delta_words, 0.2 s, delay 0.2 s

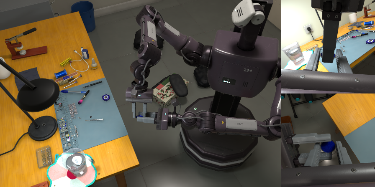R -55 938 662, -6 90 -42, -99 0 13, 33. L -51 945 659, -99 -1 13, 12 43 90, 33. Camera 1065, -4 77 64, 100 5 0

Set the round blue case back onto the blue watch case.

R near 1 open 13 L right 0 close 3
